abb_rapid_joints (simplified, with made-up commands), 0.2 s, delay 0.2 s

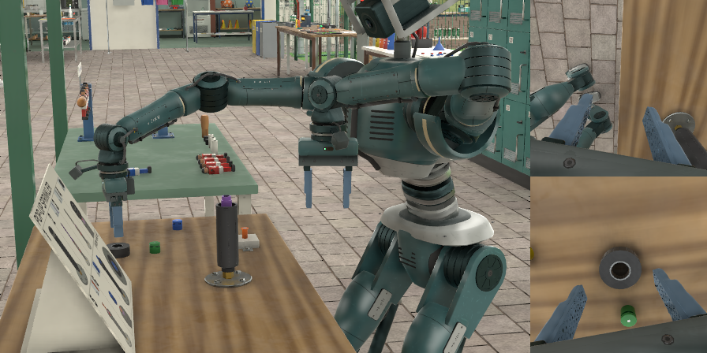R joints 94 31 -117 51 -71 74 -149, 606 -306 67, -1 1 -100, -25 -97 0, 78. L joints 127 52 -119 125 -71 79 -56, 362 201 202, 1 0 -100, 85 -52 1, 60. Torso joints 368. Base. Camera 1274 1575 608, -48 -85 -21, -87 49 -1
T_ROB_R: MoveAbsJ [94.1,30.7,-116.6,50.9,-70.7,74.1,-148.8], v10, fine, tool0;
T_ROB_R: g_MoveTo 77.8;
T_ROB_L: MoveAbsJ [127.1,51.8,-118.8,124.8,-71.2,79.0,-56.1], v10, fine, tool0;
T_ROB_L: g_MoveTo 59.5;
Set_torso [368.1];
Set_base [0.0,0.0,0.0];

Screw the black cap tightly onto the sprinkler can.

T_ROB_R: MoveAbsJ [93.0,30.6,-116.5,50.3,-71.1,72.8,-148.6], v30, fine, tool0;
T_ROB_L: MoveAbsJ [127.1,51.8,-118.8,124.8,-71.1,79.0,-56.1], v10, fine, tool0;
Set_base [-0.2,0.0,0.0];
